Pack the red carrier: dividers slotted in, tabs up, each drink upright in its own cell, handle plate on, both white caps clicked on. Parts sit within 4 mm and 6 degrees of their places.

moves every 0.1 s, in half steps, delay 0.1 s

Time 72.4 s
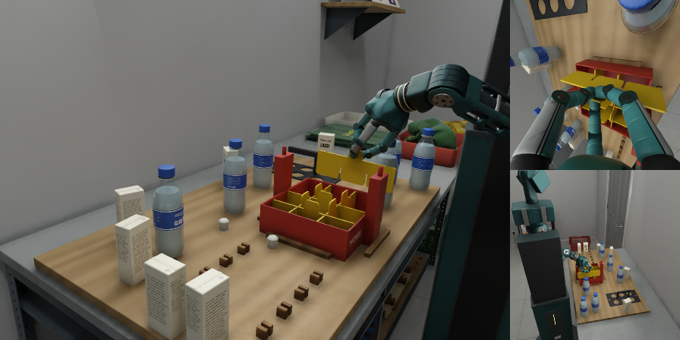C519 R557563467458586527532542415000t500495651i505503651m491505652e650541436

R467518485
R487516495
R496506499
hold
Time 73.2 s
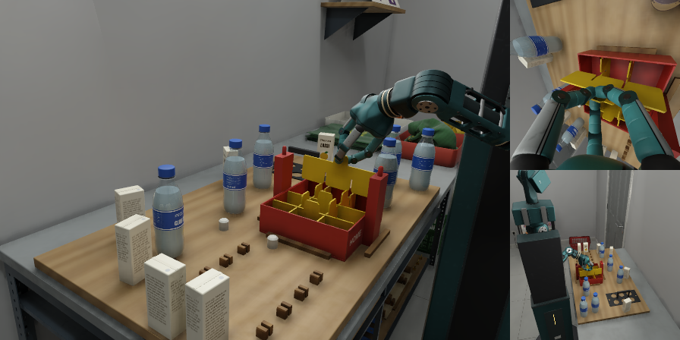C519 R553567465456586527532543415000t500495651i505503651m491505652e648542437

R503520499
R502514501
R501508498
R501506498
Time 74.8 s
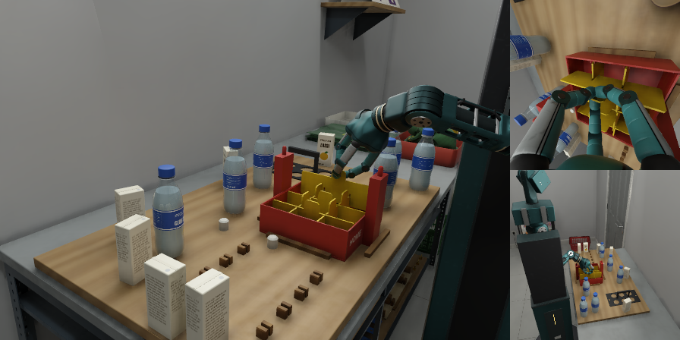C519 R552577465460589524534539414000t500495651i505503651m491505652e647542436

R501530498
R501530498
R500528500
R500516500
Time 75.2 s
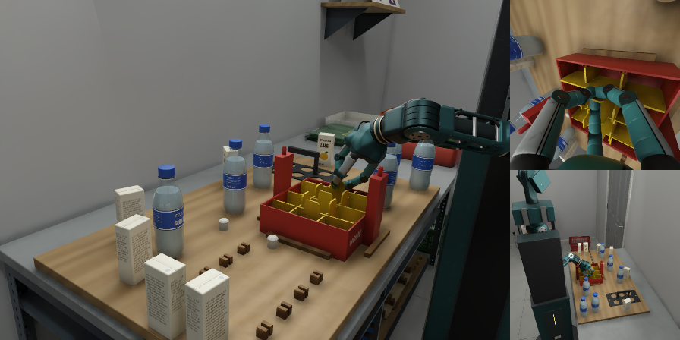C519 R552583465460588524534539414000t500495651i505503651m491505652e647542436

R502506501
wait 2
Rt500515491i480488485m521488485
Rt500501500i499500500m501500500
Rt500499500i501500500m499500500
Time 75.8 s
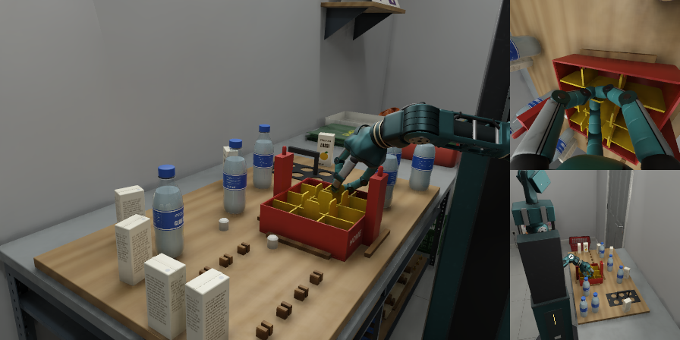C519 R552584465460588524534539414000t500494651i506503651m490506652e648542436

Rt500499500i501501500m499500500
Rt500498499i501501499m500500499
Rt500498499i502501499m499501499
R498500499t500492500i506504500m495503499
Rt500490501i508504501m494504500
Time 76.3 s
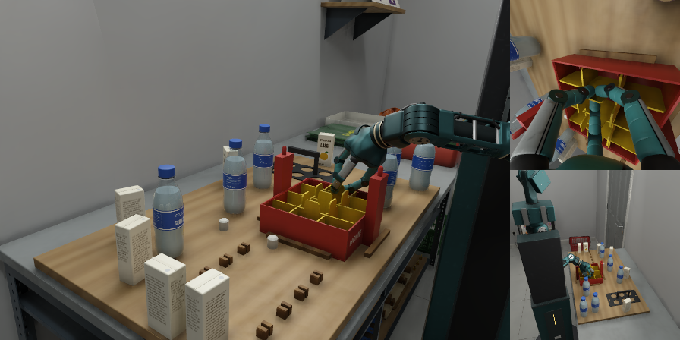C519 R553584465460589524534539414006t500490651i509505651m488507652e648542436

Rt500493501m496503500
Rt500497501m499501501
R500494500
R500484500i501501501
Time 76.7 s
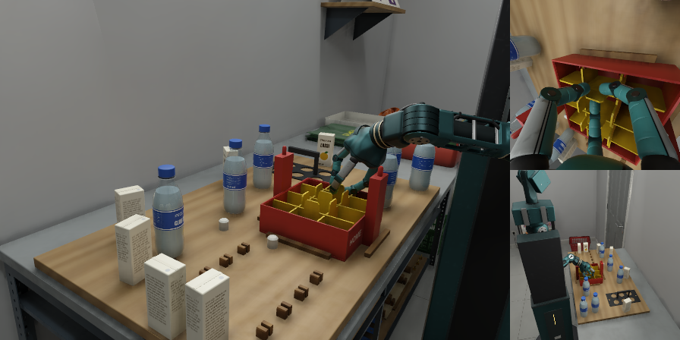C519 R552584465460589524534539414020t500482652i515509652m483510652e647542436

R500472500
R500462500
R500468500
hold
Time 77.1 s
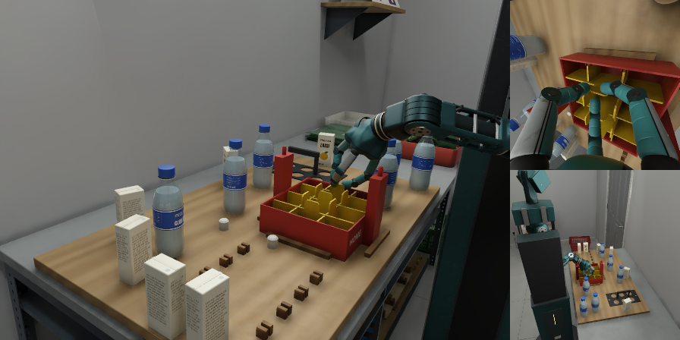C519 R552578465460588524534539414020t500482652i516509653m484509653e647542436

hold
hold
R501478509t500494500i504503500m496502500
R502458522499504497500t500489500i509505500m491505500
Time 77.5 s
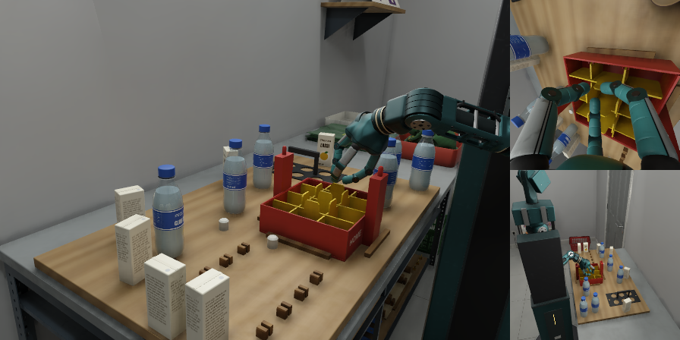C519 R552576465460589524534539414021t500482652i516509653m484509653e647542436

R506464556497510492500t500484500i514508500m487508500
R508482591496514488500t500488500m489507500
R510492607494516487500
R509494609494516487500
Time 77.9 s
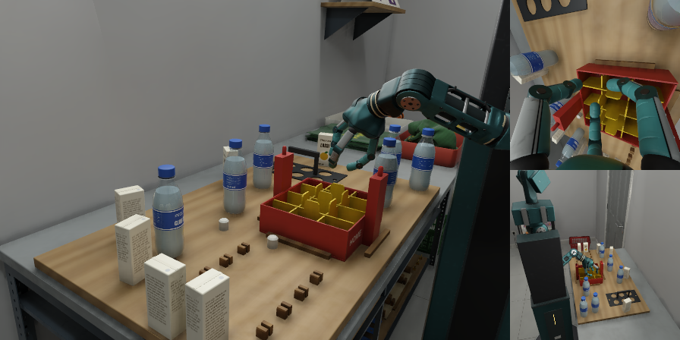C519 R554570477466591524531535412048t500467652i528516653m473516653e641542436

R511496609492516486500
R512496608492514486500
R512496608492512488500
R512496608492510488500
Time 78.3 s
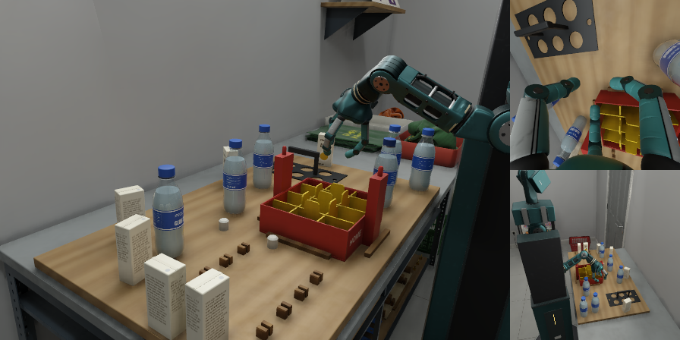C519 R557569503479596521523526406054t500465652i531518653m469518653e625540445

R511496609492508488500
R511496609492508488500
R512496608491506490500
R512494608488506491500
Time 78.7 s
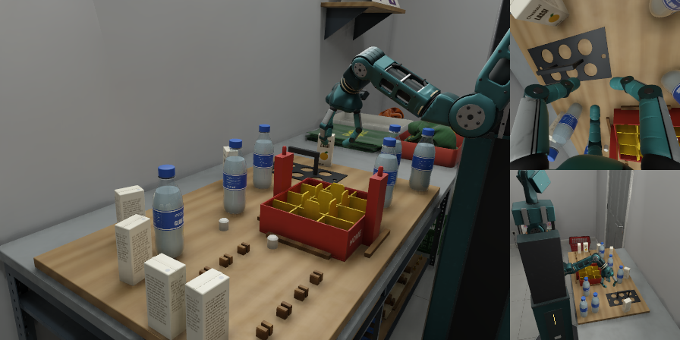C519 R559569527489598515519516403054t500465652i531518653m469518653e614534461

R512494608488504491500
R512496608490502492500
R512496606490502492500
R510498601490500492500
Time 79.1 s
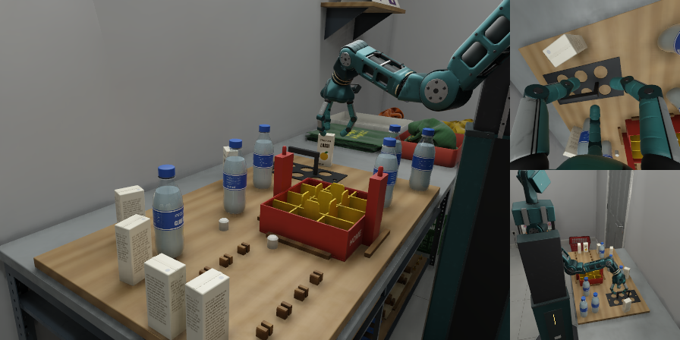C519 R562568550496600505517506402054t500465652i531518653m469518653e606521481

R506506578493500495500
R504514551497500497500
R501512524
R502504507500500500500
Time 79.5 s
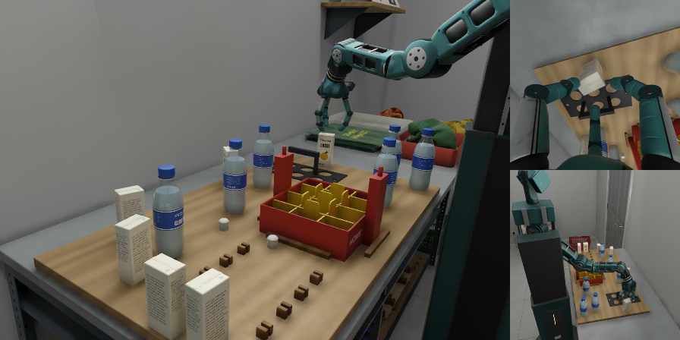C519 R563570565500600500518500402054t500465652i531518653m469518653e603509493

hold
hold
hold
hold
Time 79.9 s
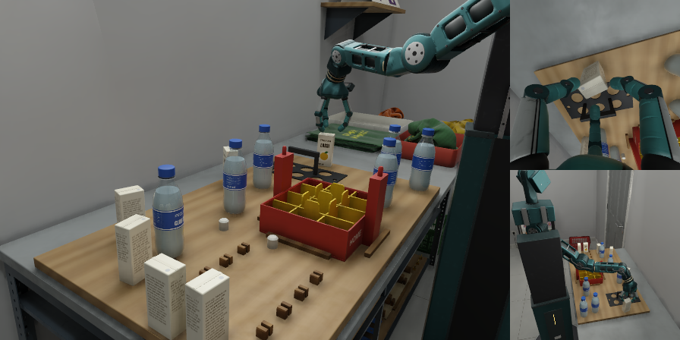C519 R564570565500600500518500402054t500465652i531518653m469518653e603509493

R498522499
R498540499
R498542499
R497532501502500501500
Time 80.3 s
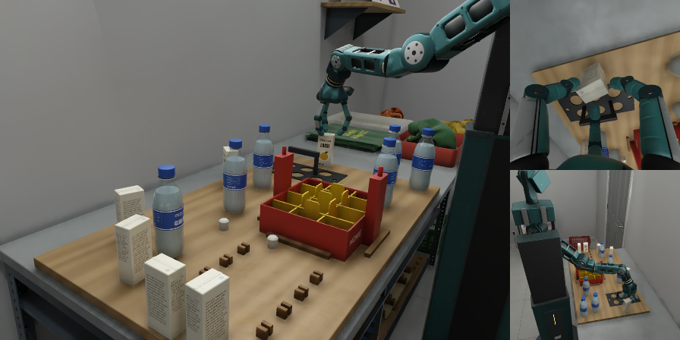C519 R563576565500600499518499402054t500465652i531518653m469518653e602507494

R500518500
hold
hold
R500498500
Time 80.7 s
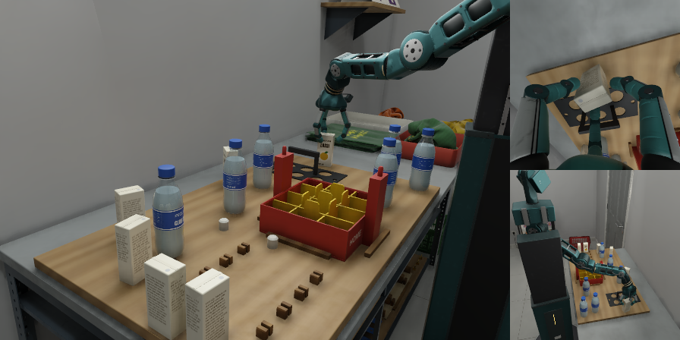C519 R563579565500600500518500402054t500465652i531518653m469518653e602507494

Rt500503500i497498500m503498500
Rt500505500i495497500m505497500
hold
Rt500505500i495497500m505497500
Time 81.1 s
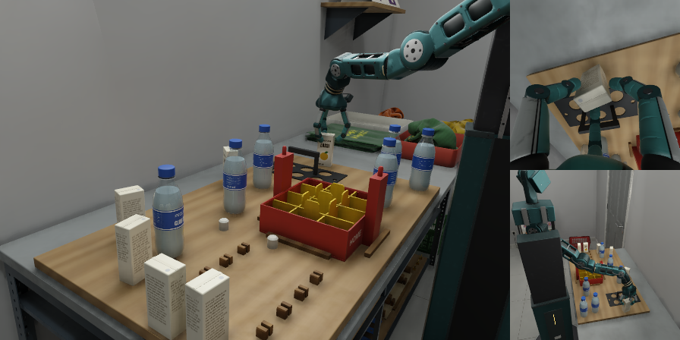C519 R563579565500600500518500402047t500468652i528516653m473516653e602507494

Rt500505500i495497500m505497500
Rt500505500i495497500m505497500
Rt500505500i499499499m501499499
Rt500505498i491495496m509495496
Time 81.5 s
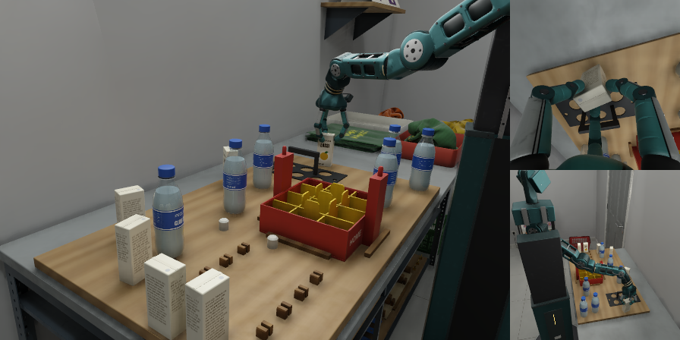C519 R563579565500600500518500402038t500473653i524514653m476514653e602507494

Rt500518492i475486487m525486487
Rt500529484i463479474m538478474
R500496500t500532481i464479472m540477469
R500480500i471483478
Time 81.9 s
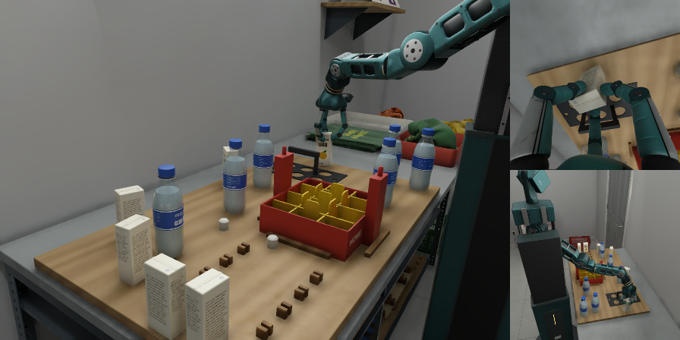C519 R563579566500600500518500402025t500476652i512507647m478513652e602507494

R504464495i477487484m539477469
R511454476500502500500i479488486m539476469
R521454452500504500500m539476469
R529456432502506501500t500531481m539475468
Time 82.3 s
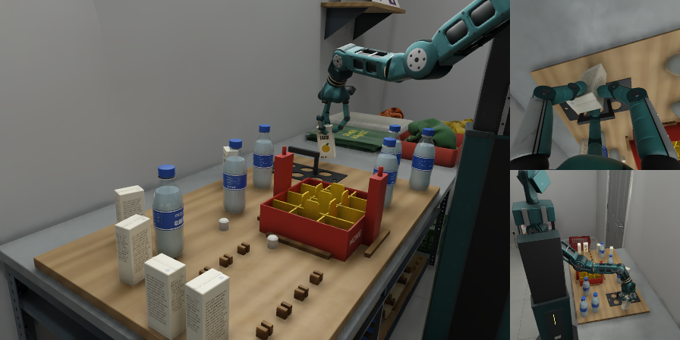C519 R565570561500600501516501401024t500476651i511506647m478513652e605516488

R538460414499508502500m539475468
R543464405499510502500i479488486m538474468
R543464405499510502500t499531481m538474468
R542468409500508500500t499531481m538473467
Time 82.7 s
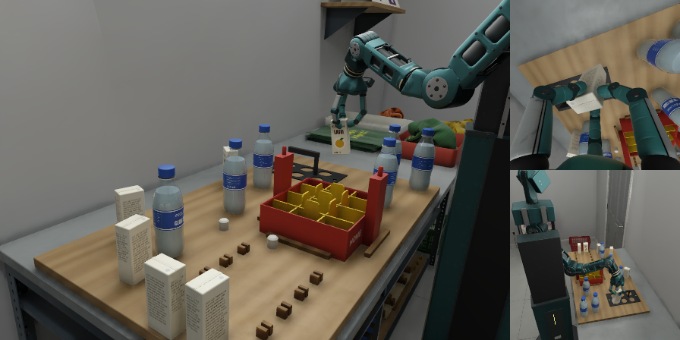C519 R574562542498600502509502400024t500476651i511506648m478513652e613529473

R536470418498508499500t499531481i479489486m538473467
R526478439t499531481i480489487m538472467
R513490473498502499500t499531481i480489487m538472467
Rt499531481i481489488m538472467
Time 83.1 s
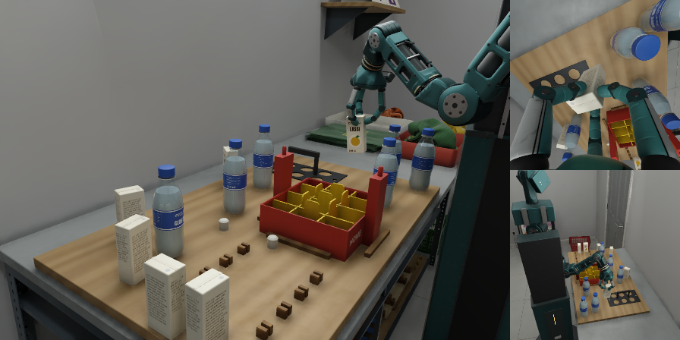C519 R580557529497600502506503400024t500476651i511506648m478513652e617534465

R499500502t499531481i481490488m538472467
Rt499531481m537472467
Rt499531481i482490489m537471467
Rt499531481i482490490m537471467 B501500500
